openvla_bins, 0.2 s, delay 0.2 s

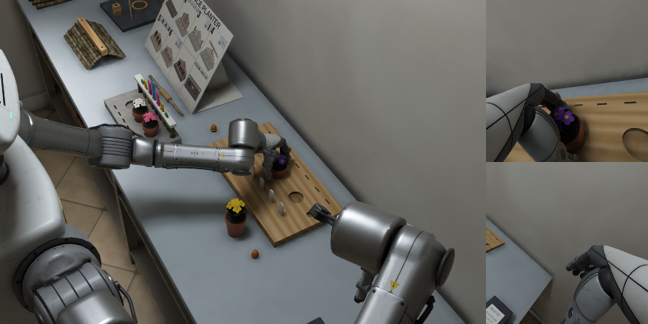R 227 176 953, -2 68 73, 79 -43 43, 104, tips 9 -10 133, 25 112 135, 7 113 135, -11 113 131. L 100 19 1732, 15 75 65, -50 62 -60, 63, tips 12 -11 134, 26 -90 135, 7 -91 135, -11 -43 71. Base. Camera 1327, 2 -68 -73

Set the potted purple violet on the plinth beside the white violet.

128 128 128 128 128 128 255 128 128 128 128 128 128 128 128 128 128 128 128 128 128 128 128 128 128 120 128 126 128 128 130 128 128 130 128 128 128 128 128 128 128
